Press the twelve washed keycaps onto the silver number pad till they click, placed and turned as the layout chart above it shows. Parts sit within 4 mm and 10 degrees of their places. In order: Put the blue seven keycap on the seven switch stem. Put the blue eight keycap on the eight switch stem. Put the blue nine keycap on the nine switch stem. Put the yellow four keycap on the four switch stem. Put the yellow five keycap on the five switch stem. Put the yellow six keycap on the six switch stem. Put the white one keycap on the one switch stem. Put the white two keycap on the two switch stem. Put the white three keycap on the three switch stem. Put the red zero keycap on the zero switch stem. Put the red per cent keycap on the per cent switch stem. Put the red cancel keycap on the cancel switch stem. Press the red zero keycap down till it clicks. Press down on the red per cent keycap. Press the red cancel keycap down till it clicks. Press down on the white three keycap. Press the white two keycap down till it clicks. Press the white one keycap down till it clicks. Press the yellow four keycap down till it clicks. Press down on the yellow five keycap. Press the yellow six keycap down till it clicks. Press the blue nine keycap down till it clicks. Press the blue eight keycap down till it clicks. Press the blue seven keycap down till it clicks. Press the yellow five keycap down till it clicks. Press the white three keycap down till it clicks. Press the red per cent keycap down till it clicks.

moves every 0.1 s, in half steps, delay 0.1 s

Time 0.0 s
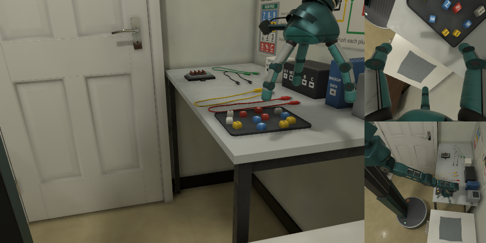C521 R561537387500600500595500531148t500416653i573542653m427542653e518454378

hold
R500494500e500494500
R500482500e500482500
R500468500e500468500
R500464500e500464500
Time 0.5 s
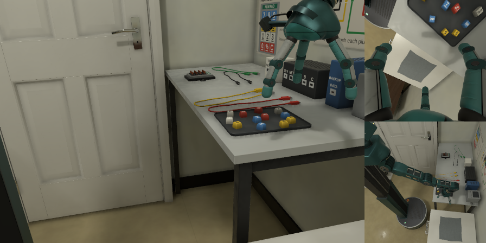C521 R561534387500600500595500531148t500416653i573542653m427542653e518451378

R500474500e500472500
Re500488500
hold
R500500500
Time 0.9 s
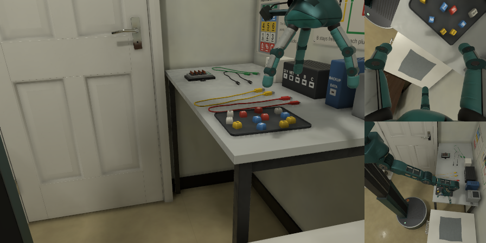C521 R561530387500600500595500531148t500416653i573542653m427542653e518447378

hold
hold
R518506503504496486500t500504500i496498500m504498500
R538514505506490472500t500510500i492495500m508495500
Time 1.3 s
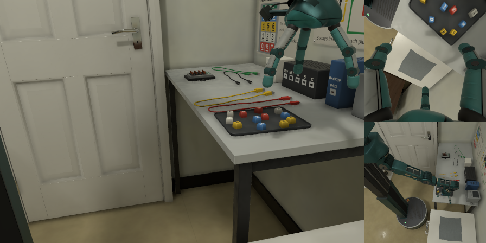C521 R562531387503600501595497532148t500417653i572542653m428542653e517449378

R544514497505478465500t500512500i490494500m510494500
R537508485502464465500t500510500i491495500m509495500
R511504466497454468500t500507500i491495500m509495500
R483500447491450474500t500505500i491495500m509495500
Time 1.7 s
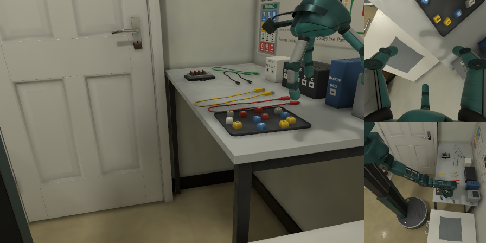C521 R570533384525597506582475552123t500430653i560535653m440535653e506463375

R454494431485448481500t500505500i491495500m509495500
R435492421480448488500t500506500i491495500m509495500
R419492414476452496500t500507500i490494500m510494500
R407492411476456502500t500508500i490494500m510494500
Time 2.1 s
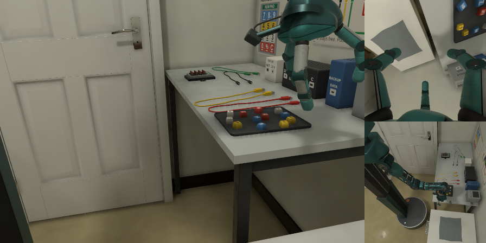C521 R558531369532595506555477580101t500437653i549529653m451529653e485477368

R395492413478462508500t500508500i490494500m510494500
R385496416479470512500t500508500i490494500m510494500
R379498418484484515500t500508500i490494500m510494500
R375500419490496516500t500508500i489494500m511494500
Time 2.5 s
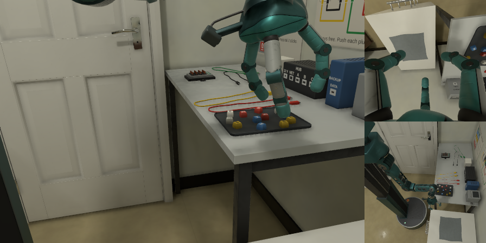C521 R535530351524597499537492592077t500447653i538522653m462522653e463484363

R370500423494506518500t500510500i489494500m511494500
R369502429498512520500t500512500i489494500m511494500
R373502436500514518500t500512500i489493500m511493500
R379504444501514517500t500513500i493496500m507496500
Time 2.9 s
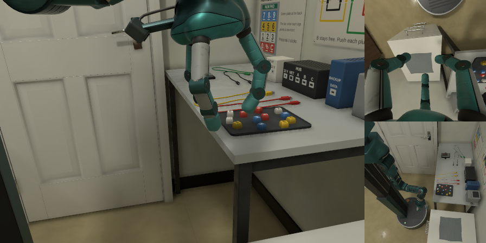C521 R508530336512599496543498590049t500460653i525515653m475515653e444485363

R396502458503514516500t500513499i494497499m506497499
R416502473505514516500t500513499i496498499m504498499
R444502489506512513500t500503499i494497498m506497498
R467502498503508510500t500511495i482489491m518489491
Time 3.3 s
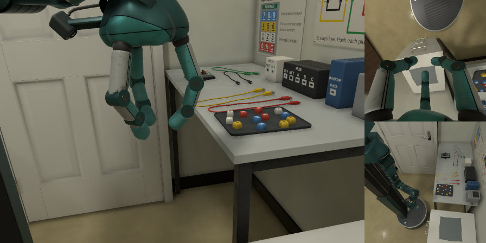C521 R490530330502600499551499586030t500474652i519511652m481511652e436484366

R486502501t500503500i500500501m500500501
Rt500502501i504502502m496502502
Rt500499503
hold
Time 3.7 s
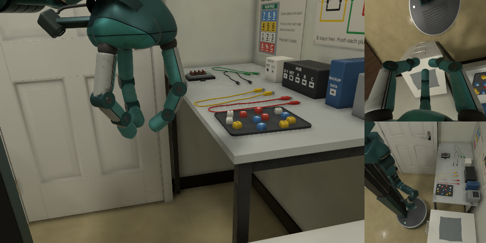C521 R488530331500600500552500585025t500477652i517510652m483510652e436484367

hold
B500500504
B500500511
B500500520
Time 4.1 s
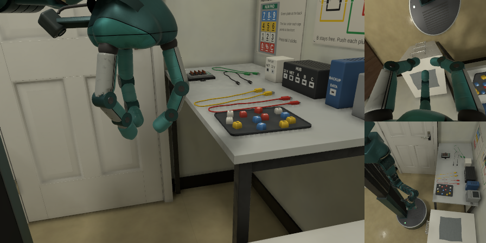C521 R488530331500600500551500586027t500478653i519511652m481511652e436484367

B500500529
B500500537
R500500503 B500500545
B500500553
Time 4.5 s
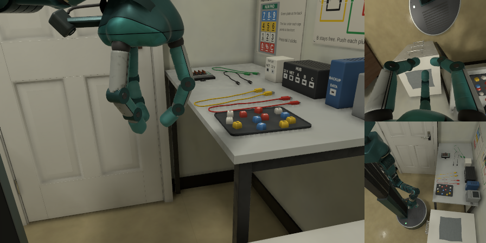C521 R490530337500600500543500590027t500478653i519511652m481511652e435484367

B500500560
B500500566
B500500572
B500500576
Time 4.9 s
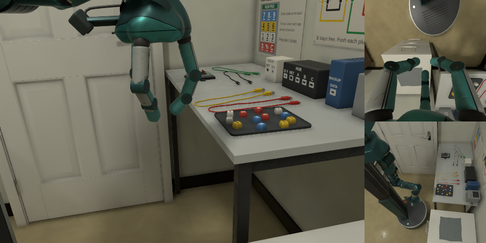C521 R493530349500600500525500597027t500478653i519511652m481511652e432484368

B500500580
B500500583
B500500586
B500500588
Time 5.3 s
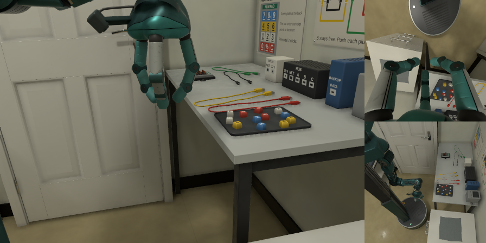C521 R493530364500600500502500600027t500478653i519511652m481511652e429484368

B500500588
B500500588
B500500587
B500500584
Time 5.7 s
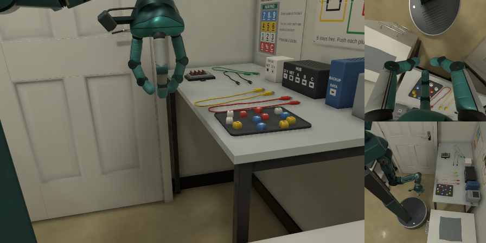C521 R489530379500600500477500597027t500478653i519511652m481511652e427484367

B500500581
B500500577
B500500572
B500500567
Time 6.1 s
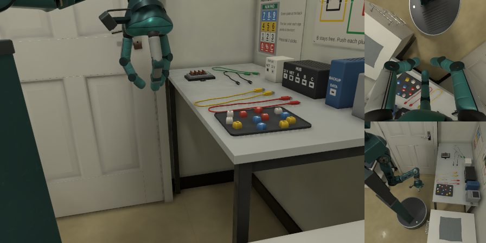C521 R482530391500600500456500590027t500478653i519511652m481511652e424484366

B500500561
B500500554
B500500546
B500500538
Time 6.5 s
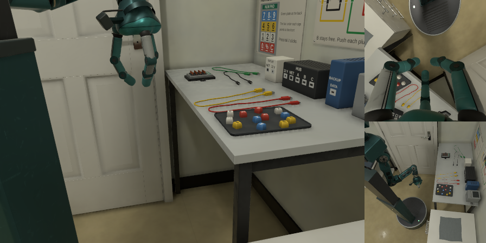C521 R476530399500600500443500582027t500478653i519511652m481511652e422484365

B500500530
B500500521
B500500512
R501500498 B501500503
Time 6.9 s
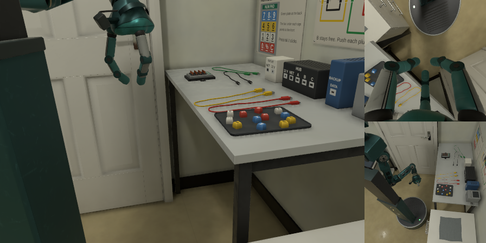C521 R473530402500600500437500578027t500478653i519511652m481511652e422484365

B507500494
B516500484
B526499475
B535499466
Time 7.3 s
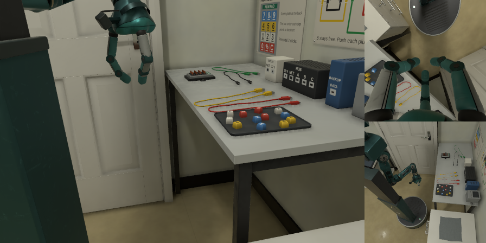C521 R475530405500600500440500580027t500478653i519511652m481511652e422484371

B544498459
R502500505 B552498453
B559497447
R504500502500502500500 B564497442
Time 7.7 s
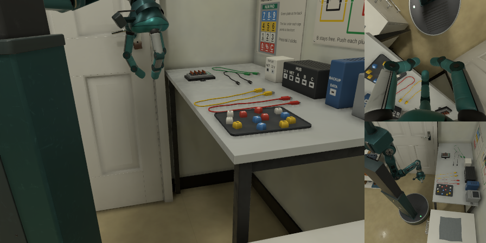C521 R483530420500600500451500587027t500478653i519511652m481511652e426484392

B568496437
B571496434
B574495432
B574495433
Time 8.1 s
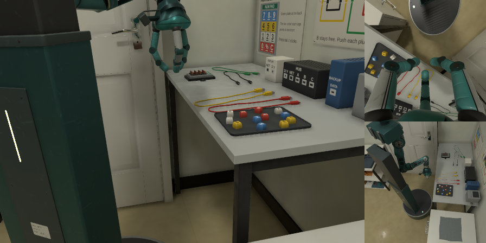C521 R497530438500600500469500595027t500478653i519511652m481511652e436484421

B573495434
B570496437
B566496440
B561496444
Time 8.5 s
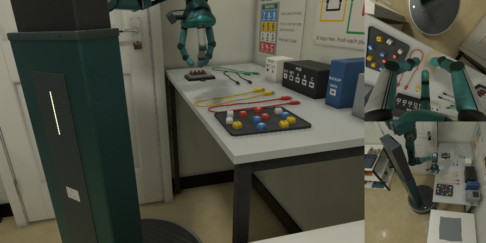C521 R515530453500600500487500599027t500478653i519511652m481511652e452484447

B556497449
B549498458
B540498465
B531499471
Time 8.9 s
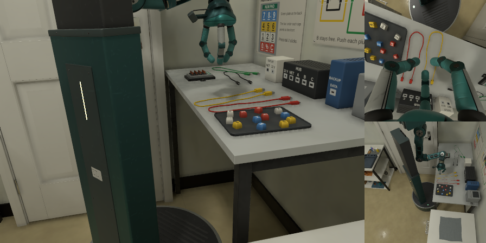C521 R529530462500600500500500600027t500478653i519511652m481511652e465484464

B522499481
B512499490
hold
hold
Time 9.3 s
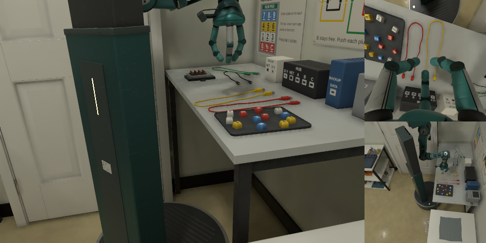C521 R533530464500600500504500600027t500478653i519511652m481511652e470484469

hold
R498500500
R500500502500498500500
hold
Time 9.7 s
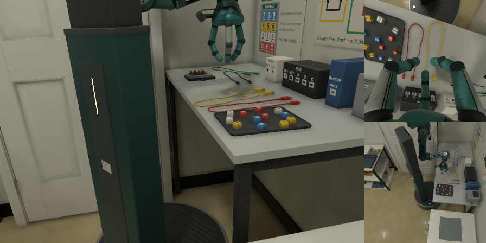C521 R532530463500600500504500600027t500478653i519511652m481511652e469484469

hold
R500500500
hold
hold
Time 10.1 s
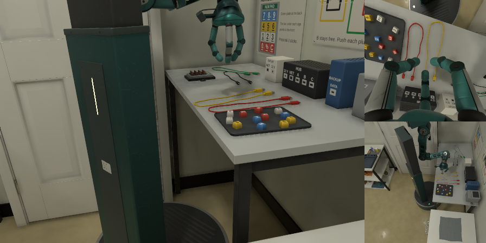C521 R533530463500600500503500600027t500478653i519511652m481511652e469484469

R503500491500504500500 B500500500
R508500476500510500500
R517500446500526500500
R527500418500540500500
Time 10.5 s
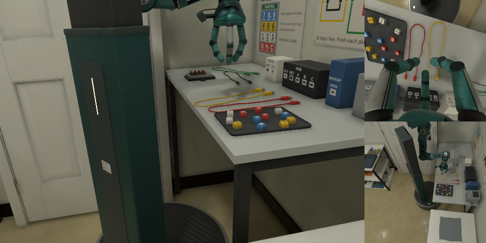C521 R534530458500600500512500599027t500478653i519511652m481511652e472485470

R535500393500550500500
R541500380498554500500
R542500377498556500500
R539504384498556498500
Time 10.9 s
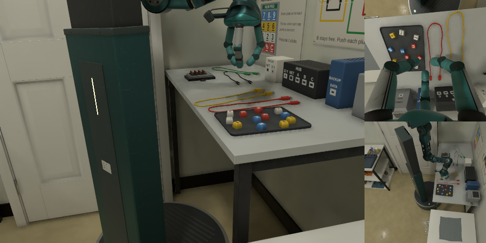C521 R542530435500600501547499588027t500478653i519511652m481511652e488485470

R529526408498556498500
R520556436498556500500
R512594462498554502500
R506618475498548502500
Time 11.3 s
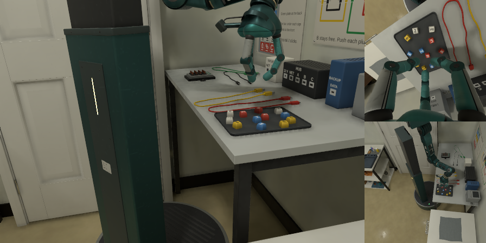C521 R547541420500600500577499564027t500478653i519511652m481511652e501483462

R502602488498534500500
R499566494500520500500
R498530498
hold
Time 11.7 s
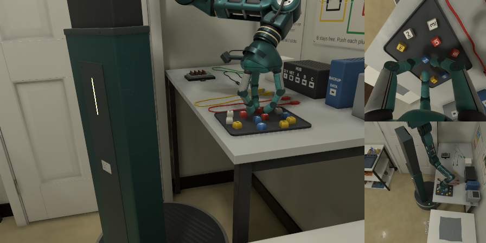C521 R547557418500600500587500550027t500478653i519511652m481511652e507481458

hold
R500500502500500500500
hold
hold
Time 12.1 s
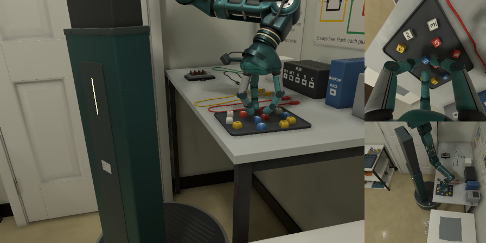C521 R547557419500600500587500550027t500478653i519511652m481511652e507481458

hold
hold
R500512500
R500524500t500503500i498499500m502499500
R500526500t500505500i496498500m504498500
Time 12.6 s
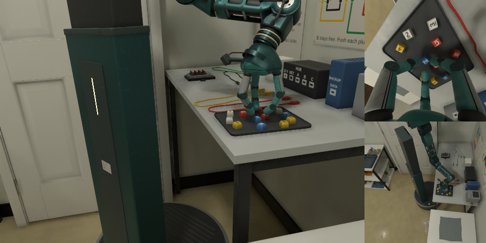C521 R547558419500600500587500550027t500478653i519511652m481511652e508481458

R502520500t500505500
Rt500505500i496498500m504497500
Rt500505500i496497500m504497500
R498500500t500505500i496497500m504497500
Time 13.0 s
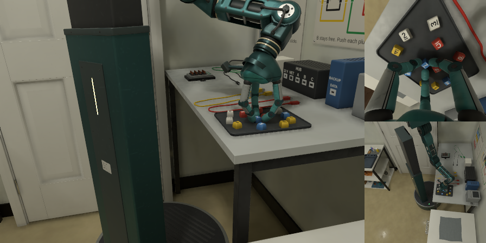C521 R547562419500600500587500550017t500484653i515509653m485509653e509480457

Rt500502499i498499499m502499499
Rt500503498i496497497m505497497
hold
R500498500
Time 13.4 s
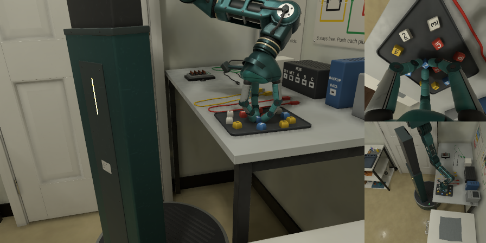C521 R547562419500600500587500550015t500485653i514508652m486508653e508480457

R500482500m504498498
R500464500
R500450502
R501448506
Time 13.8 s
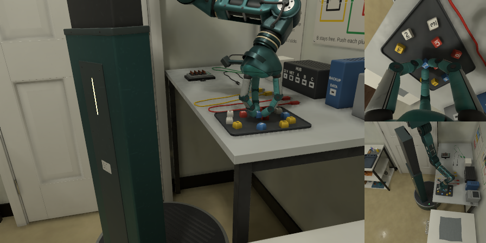C521 R547556419500600500587500550015t500485653i514508652m486508653e506481458

R504454513497498496500
R508466521497496494500
R509482539497494492500
R513496555496494488500
